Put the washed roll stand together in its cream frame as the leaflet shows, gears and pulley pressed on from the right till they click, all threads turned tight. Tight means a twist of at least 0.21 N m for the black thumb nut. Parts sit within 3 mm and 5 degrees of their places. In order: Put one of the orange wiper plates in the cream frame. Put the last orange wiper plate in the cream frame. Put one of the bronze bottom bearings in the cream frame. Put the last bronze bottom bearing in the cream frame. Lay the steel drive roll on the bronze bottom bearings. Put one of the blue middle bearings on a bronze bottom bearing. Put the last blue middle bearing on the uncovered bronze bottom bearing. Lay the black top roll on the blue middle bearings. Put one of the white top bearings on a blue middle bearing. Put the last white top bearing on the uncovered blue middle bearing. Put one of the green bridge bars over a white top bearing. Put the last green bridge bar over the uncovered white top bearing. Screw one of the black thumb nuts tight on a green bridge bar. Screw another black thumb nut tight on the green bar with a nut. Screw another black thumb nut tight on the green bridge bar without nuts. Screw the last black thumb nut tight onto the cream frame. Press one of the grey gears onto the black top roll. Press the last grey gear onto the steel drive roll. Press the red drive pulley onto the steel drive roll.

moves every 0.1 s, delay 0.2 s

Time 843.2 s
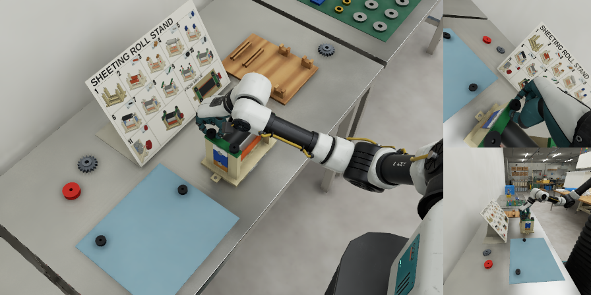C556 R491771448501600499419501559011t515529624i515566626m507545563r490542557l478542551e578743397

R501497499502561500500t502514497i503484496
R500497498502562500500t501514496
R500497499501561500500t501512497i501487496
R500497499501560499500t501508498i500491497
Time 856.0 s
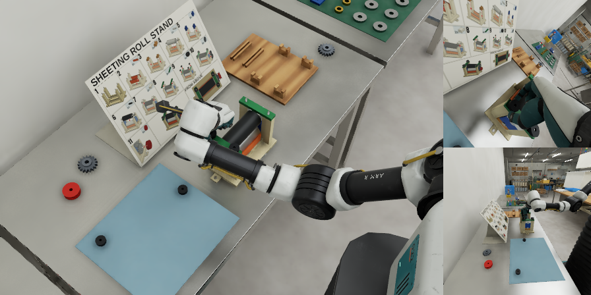C556 R491771448501600500515500599015t516526624i515568625m507545563r490542556l478542551e554740383

R500498499500439501500t500498500m500500501r500500501l500500501
R500498498500440501500
R500498498499441501500
R500498498499443501500
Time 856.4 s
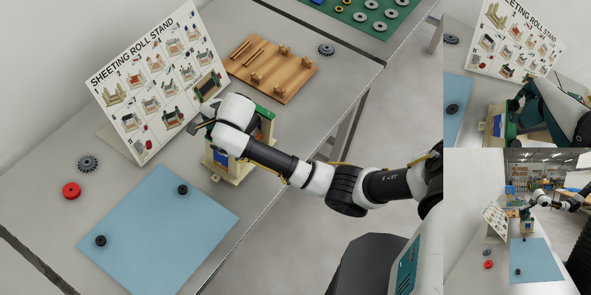C556 R491771449502600501437500577016t515525624i515568625m507545564r490542557l478542552e573745392

R500497498499445501500
R499497498499447501500t500502500i500501500m500499510r500498509l501497508
R499498498498448501500t500507499i501495499r500498508l501497507
R500497498498449501500t501514497i502486497m500500505r500500504l501499503
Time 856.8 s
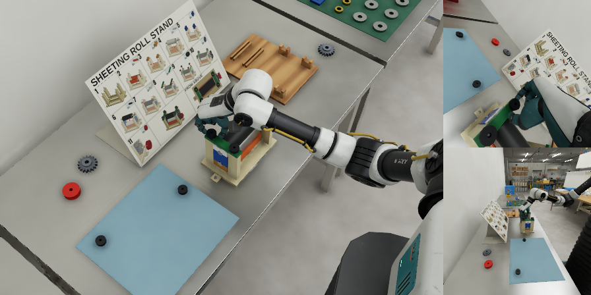C556 R491771449502600501401501512017t515525624i515570625m507544566r490541559l478541554e582738407

R500497499499450501500t502520494i503480494m500500497r500500497l501501497
R500497499499451500500t502518494i503480494m500500497r500500497l501501497
R500497498499462500500t501518494i503479493m500500497r500500497l501501498
R501497498499496500500m500500497r500500497l500500498
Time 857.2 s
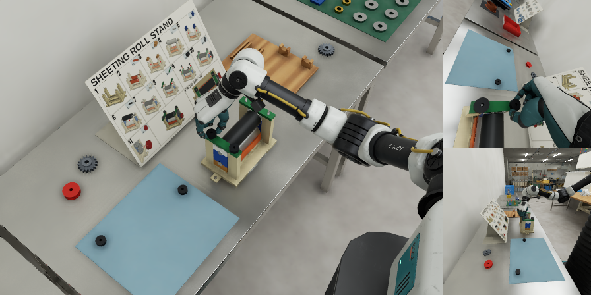C556 R491771449501600501416501446009t516531623i516567625m507543570r490540562l479540556e570728413

R502497498500528500500l500500498
R503497498500545501500i502481494m500500497r500501497l500500498
R502497498500549501500
R501497499501551501500t505518494m500500497r500501498l500501498
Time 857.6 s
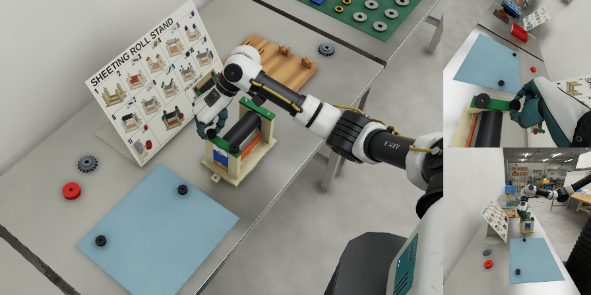C556 R491771448501600500407501463009t513531623i516566625m507544566r490540559l479540553e575731412

R500497499501552500500
R500497499501553500500
R500497499501555500500m500501499r500501499l500501499
R500497499501557500500
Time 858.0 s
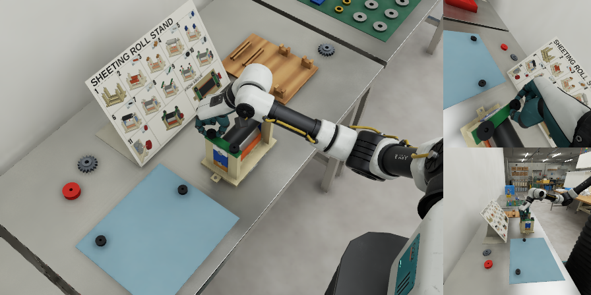C556 R491771448501600499406501533009t515531623i515566625m507544564r490541557l478541551e581740403

R500497499501559500500
R500497499502561500500
R500497499502561499500
R500497500501560499500
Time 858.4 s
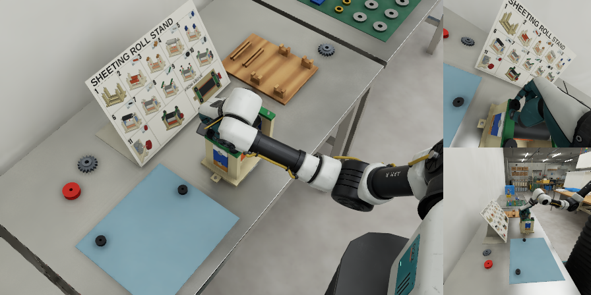C556 R491771448500600499459501591009t517531624i515566625m507545563r490542556l478542551e568745388

R501497500501561499500t500518494i503482494r499501500
R501497500501560499500t500514496i502486496
R501497499501555499500t501506499i501495499r500501500
R501497499501549499500t501500500i500502500r501499500
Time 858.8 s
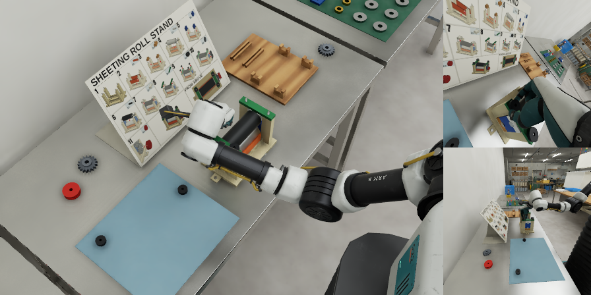C556 R490771448500600499540501592010t515529624i515565625m507545563r490543556l478542551e548736383

R502497499501535500500t502498500i500504500
R502497499500503500500
R502498499500473500500
R501499498500455500500i500499500
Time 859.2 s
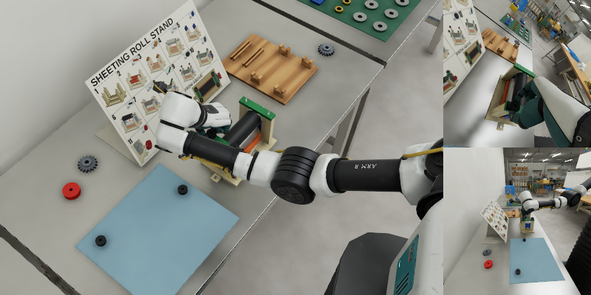C556 R491771449500600500575500566015t516526624i515568625m507545563r491542556l478542551e538726386

R501499498500446500500t500501499i500499500
R501498499500442500500
R501498499500440500500
R500498499500439501500t499501500
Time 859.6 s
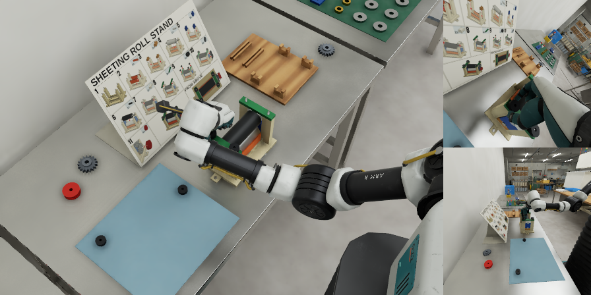C556 R491771448501600500516500599015t517526624i515568625m507545563r491542556l478542551e554740383

R500498499500438501500
R500498498500440501500
R500498498499441501500
R499498498499443501500
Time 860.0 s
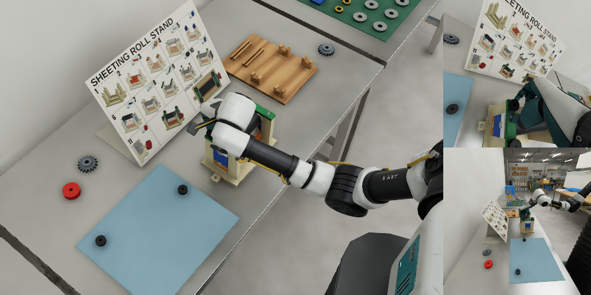C556 R491771449501600500437501578015t516527624i515568625m507545563r491542556l478542551e573745392

R499497498499444501500
R499497498499446501500t499502501i500502501m499499511r499499510l501497509
R500497498499448501500t499503499i501495499r499499509
R500497498499449501500t500512497i502486497m500500506r499500505l501499505
